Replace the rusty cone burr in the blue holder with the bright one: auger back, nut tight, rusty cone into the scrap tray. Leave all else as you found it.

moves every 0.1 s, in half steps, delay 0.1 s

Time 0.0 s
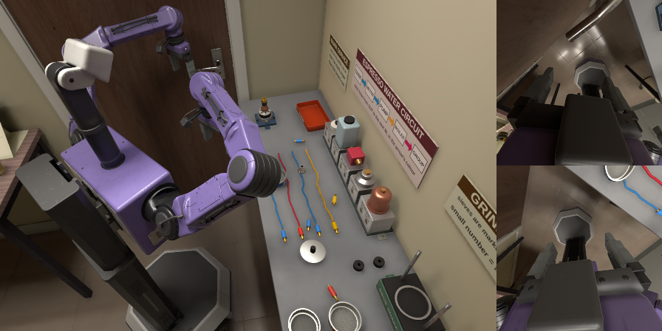C547 R462671436500600500574500433094e493620358 L420663537500600500574500433094e346617498

hold
R500496500 L500496500
R500484500e500484500 L500484500e500484500
R500468500e500468500 L500468500e500468500
R500448500e498450499 L500448500e501450498
R498434499e496440499 L501434498e503442497
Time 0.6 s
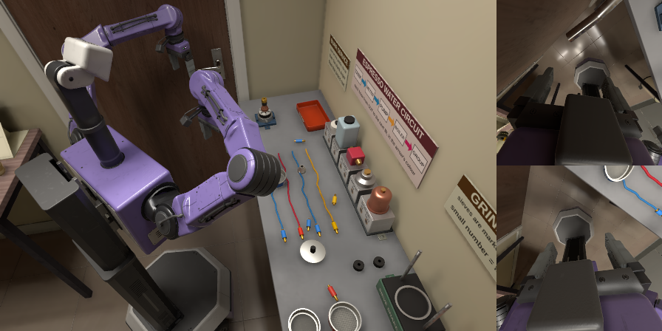C547 R462668436500600500574500433094e493617358 L420660538500600500574500433094e346613498

R500434500e496438499 L500432500e503440497
R500434500e498440499 L500434500e502440499
R500440500e500442500 L500440500e500442500
R500442500e500442500 L500444500e500442500
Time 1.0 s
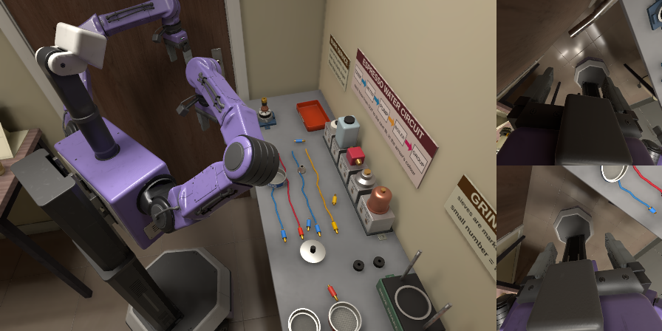C547 R462658436500600500574500433094e492607358 L420650537500600500574500433094e347604498

R500444500e500442500 L500444500e500442500
R500442500e500442500 L500442500e500442500
R500442500e500442500 L500442500e500442500
R500446500e502444501 L500446500e498444501
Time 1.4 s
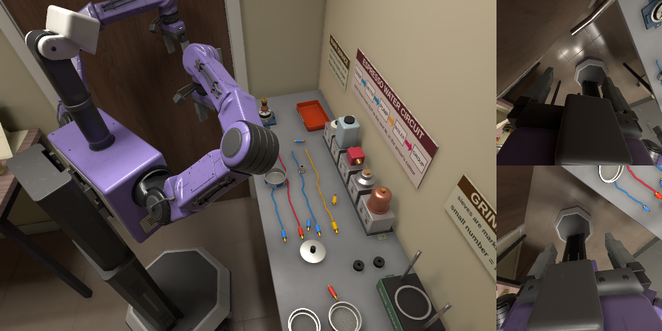C547 R462649436500600500574500433094e492598358 L420641537500600500574500433094e347595498

R500458500e506448502 L500458500e495448505
R501474498 L500474500
hold
R500496500
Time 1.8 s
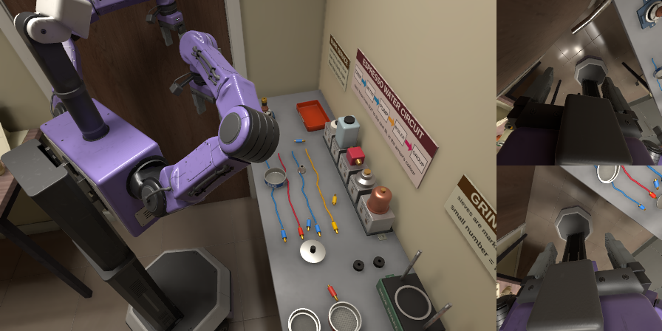C547 R462643436500600500574500433094e493593358 L420635537500600500574500433094e346589498

hold
hold
B500500498
B500500492
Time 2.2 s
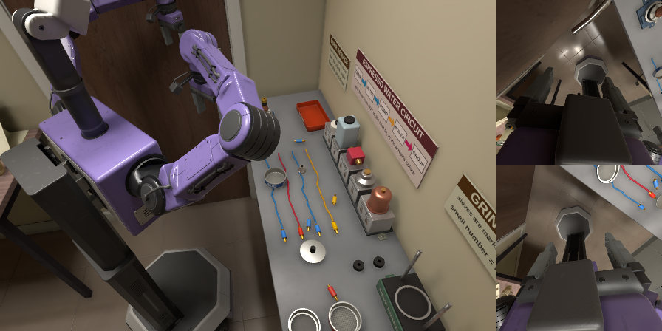C547 R462643436500600500574500433094e493592358 L420635538500600500574500433094e346588498

B500500482
L501498498 B500500472
R503500497 L503498497 B500500463
B500500455
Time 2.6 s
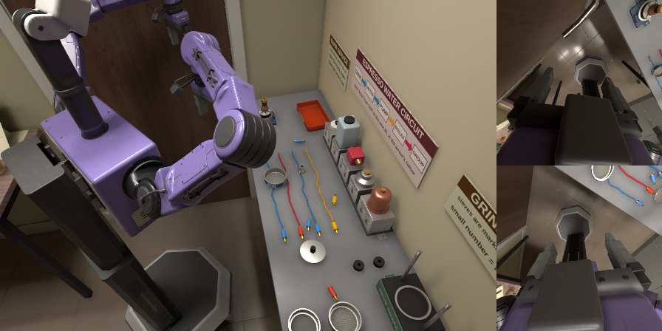C547 R464643430500600500569500428094e490592350 L430635535500600500569500428094e354588501

B500500447
L502500499 B500500439
B500500433
B500500427
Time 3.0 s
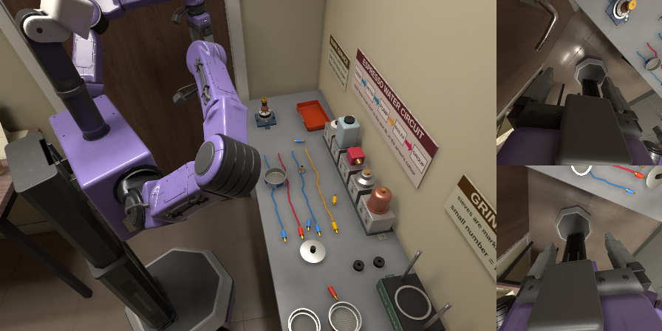C547 R469643415500600500556500417094e481592332 L453635524500600500556500417094e373588504

B500500423
L501498498 B500500419
R499498498 B500500417
B500500414
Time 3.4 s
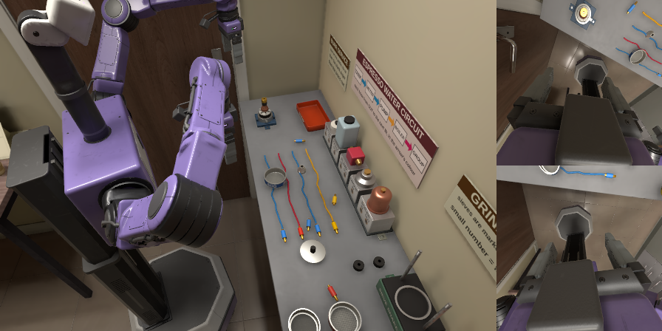C547 R472643395500600500536500407094e465592311 L482635504500600500536500407094e398588503

B500500414
B500500414
B500500416
B500500418
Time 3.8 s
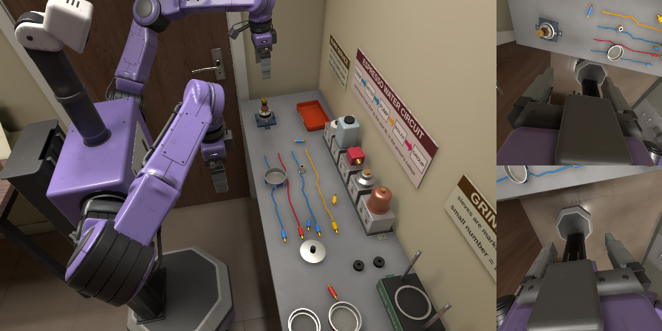C547 R470643375500600500515500401094e448592297 L503635480500600500514500401094e418588498

B500500423
B500500428
B500500433
B500500439
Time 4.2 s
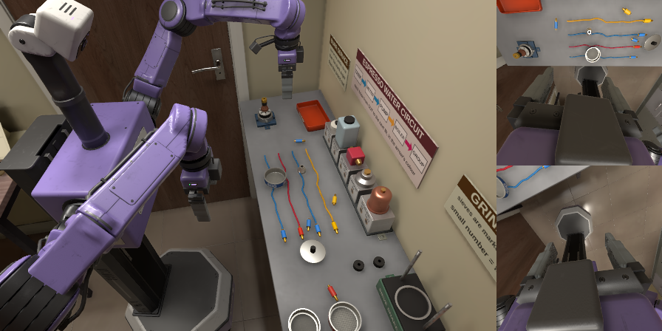C547 R463642354500600500490500400094e419592283 L520635448500600500490500400094e445588484

B500500447
B500500456
R499500502 L499500504 B500500464
R501500502 L499500504 B500500473
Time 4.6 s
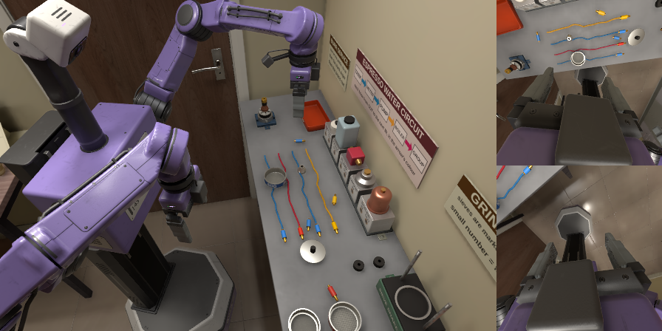C547 R457642344500600500477500403094e404592279 L527635429500600500477500403094e457588475

B500500482
R501500502 B500500492
L499500504 B505500504
B514500521
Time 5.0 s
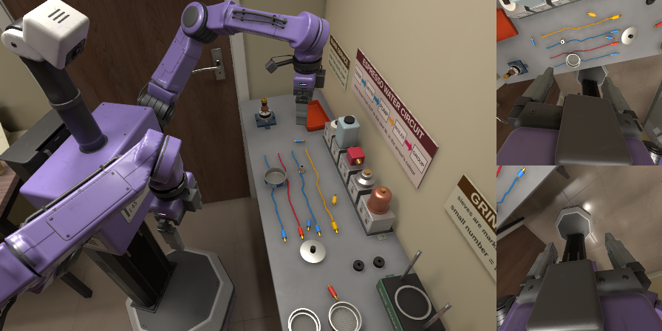C547 R456642342500600500474500403094e401592279 L528635425500600500474500403094e460588473

R503500503 B526501539
R510502503 L509506505 B536502554
B544502564
B548503569
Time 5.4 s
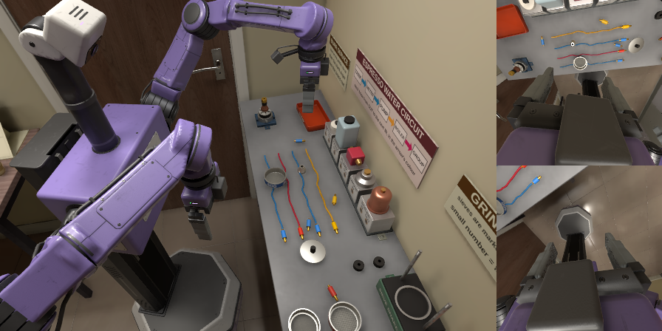C547 R472642348501600500485500401094e420592279 L534634439500600500485500401094e460588478

R501500502 B548503571
L495498503 B545503567
B539502557
B531502544
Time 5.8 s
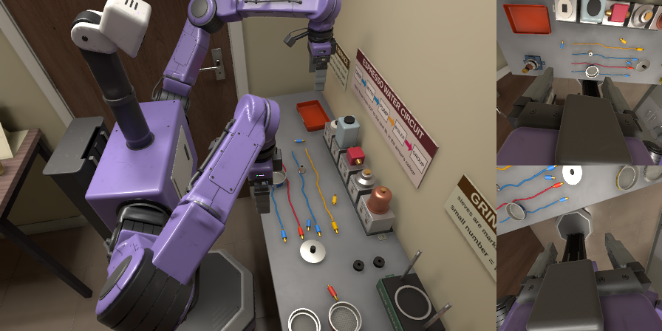C547 R502643366500600500507500400094e470592288 L542635468500600500507500400094e461588491

L497498497 B520501528
B508501511
R493498494 L496496493
L494494492
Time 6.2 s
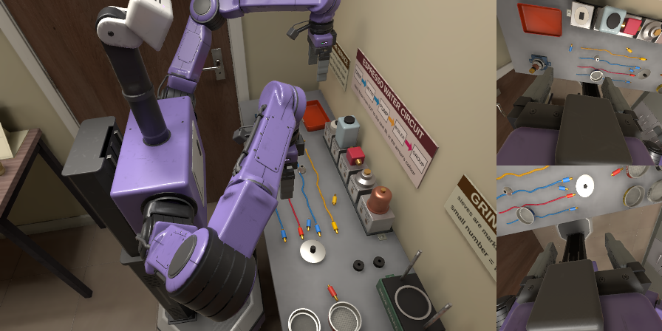C547 R508643371500600500512500401094e480592291 L543635475500600500512500401094e461588494

hold
hold
hold
hold
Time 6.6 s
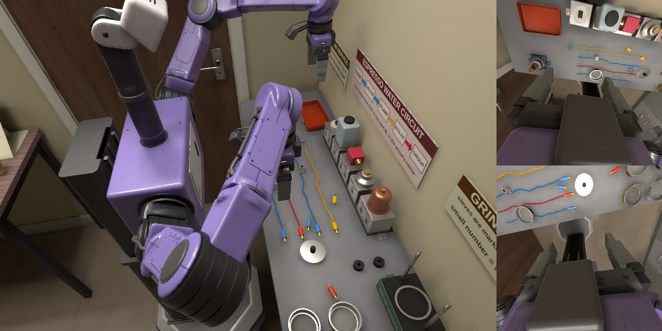C547 R507643370500600500512500401094e480592291 L543635474500600500512500401094e461588493

hold
L496498499500502500500 B500500500
R502500494500502500500 L495504505500512500500
R506500487500506500500 L489512516500528500493
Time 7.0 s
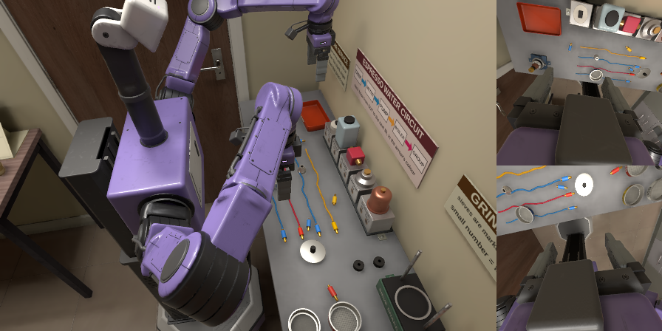C547 R507643370500600500512500401094e480592291 L542635474500600500510500401094e461588493

R511500474500510500500 L477524531500556500500
R515500461500516500500 L463534544500584500491
R520500443500522500500 L450544555500610500500e462564585
R524500428500530500500 L443552563500626500494e458580594
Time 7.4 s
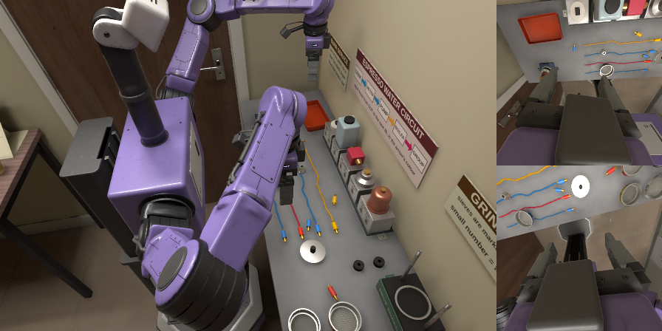C547 R509643365500600500505500400094e477594287 L538639480500600500474500404080e457593502

R530500415500534500500e480546445 L442556569500636500500e454590593
R534500408500538500500e480552443 L441556571500640500493e450594584
R535500404498538499500e484558446 L440556568500642500500e449596573
R535500402498540499500e483560450 L440556568502642501494e445598564
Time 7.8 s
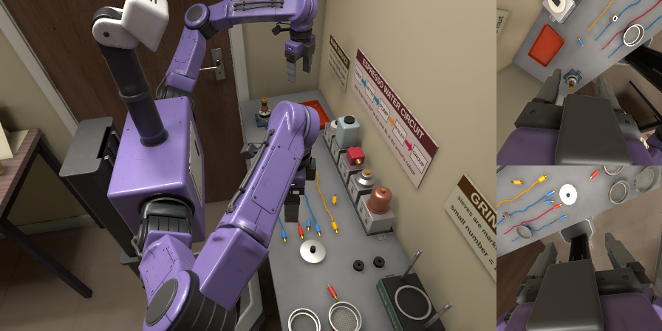C547 R514643352500600501486501401094e474601278 L529648491500600500416500446067e450607516

R535500402498540499500e482558453 L439558570502640501500
R535500402498540499500e478552459 L439558570502640501493
R537500402500540500500e481556462 L439558570500640500500
R537500402500540500500e482550468 L439558570500642500495
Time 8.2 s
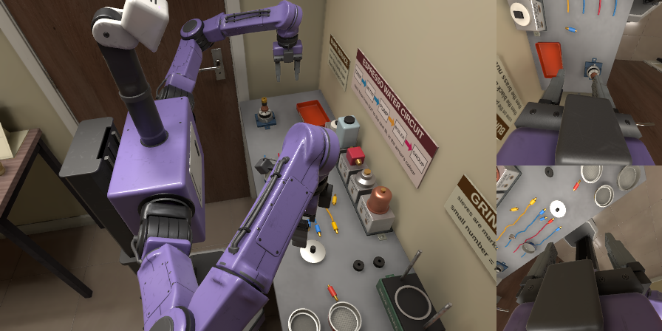C547 R519643339500600500468500405094e472608273 L521656500500600500400500508054e443619522

R536500400499540502500e481546472 L437562570500642500500
R535500402498540501500e480538476 L439566570502642501496
R535500404498538499500 L437576570502640501500
R533500410498536499500 L440582568502638501500
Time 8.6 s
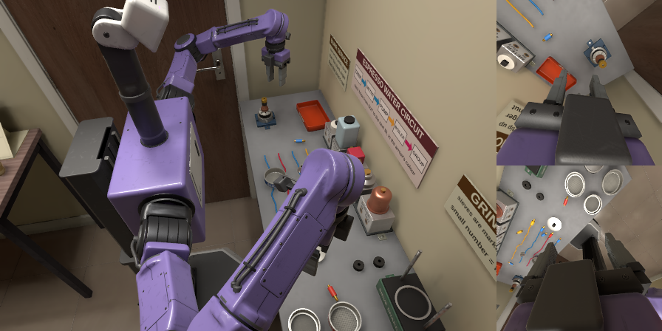C547 R525643322500600501447500415094e468616267 L510667512500600500440500580045e431636527

R531500419498532499500 L443586563502630501500
R525500432498526499500 L452582555500616500500
R518500449498520499500 L464568542500588500500
R514500464498514499500 L475550530500562500500
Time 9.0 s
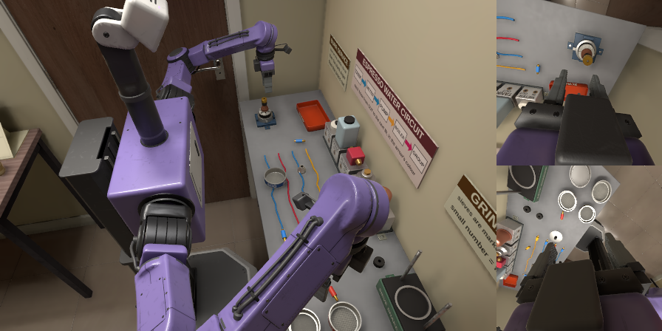C547 R529643312500600500435500424094e466619266 L503678520500600500493500600045e423645526

R508500479 L485530517502536501500
L492516508
R501500496500502500500 L497506503500508500500
R501500498
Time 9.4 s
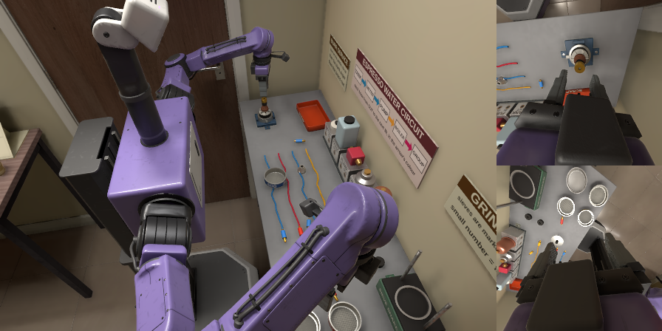C547 R530643308500600500432500427094e466620265 L500683523500600500514500599045e419650525

hold
hold
hold
L498506499500508500497
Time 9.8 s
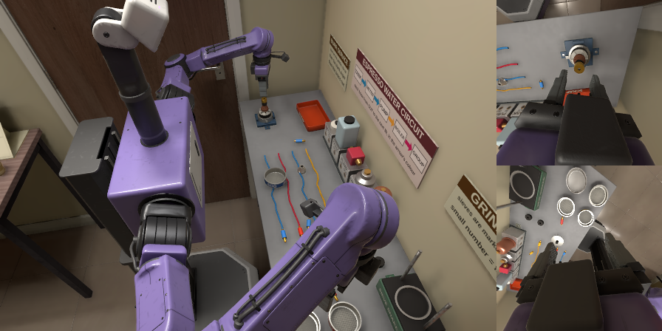C547 R530643308500600500431500427094e465620265 L500683523500600500515500599045e419650525

L496514499500518500494
L496522499500530500500
L496528499500538500500
L496530499500544500500
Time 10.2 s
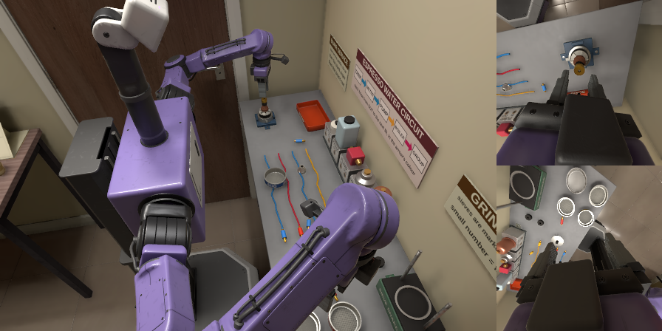C547 R530643308500600500432500427094e465620265 L500686523500600500527500596039e418652525

L498530499502544501500
L498530499500544500500
L498528499500538500500
L498526499500528500500
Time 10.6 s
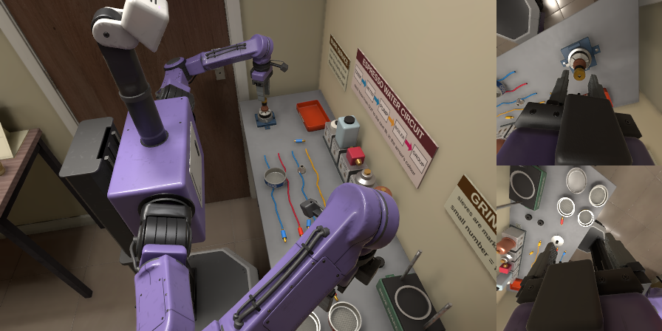C547 R530643308500600500432500427094e465620265 L500691523500600500548500588039e418654524

L500522500
L500516500
hold
hold
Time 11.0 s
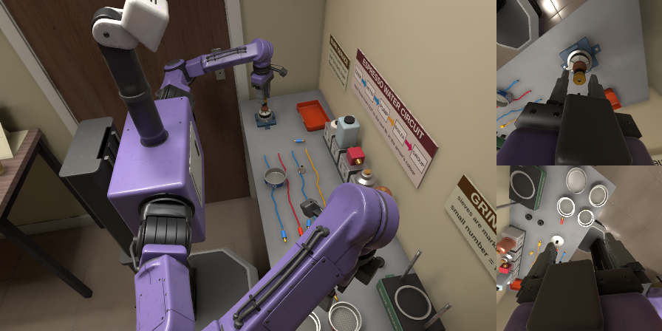C547 R530643308500600500432500427094e465620265 L500693523500600500554500584039e417655524

L500502500500500500461
L500500500
hold
hold
